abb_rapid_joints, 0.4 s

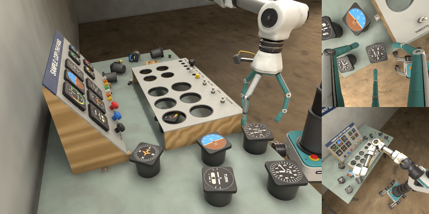R joints 39 84 -51 119 72 -82 -102, 451 -502 932, 8 -11 -99, -73 67 -13, 117, tips 0 -65 200, 56 32 200, -56 33 199. Torso joints 418. Base. Camera 1121 -716 1392, -84 -10 -53, -6 99 -8
MoveAbsJ [39.3,83.9,-50.7,119.3,71.9,-82.1,-101.9], vmax, fine, tool0;
g_MoveTo 116.6;
Set_thumb [0.0,-64.6,199.7];
Set_index [55.8,32.1,199.7];
Set_middle [-56.2,32.7,199.4];
Set_torso [418.1];
Set_base [0.0,0.0,0.0];

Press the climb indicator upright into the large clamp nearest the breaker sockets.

MoveAbsJ [40.7,79.5,-49.9,112.1,78.3,-84.6,-108.6], vmax, fine, tool0;
g_MoveTo 116.7;
Set_thumb [0.0,-64.8,199.7];
Set_index [55.8,32.9,199.6];
Set_middle [-56.5,32.9,199.4];
Set_base [0.1,-0.1,0.0];
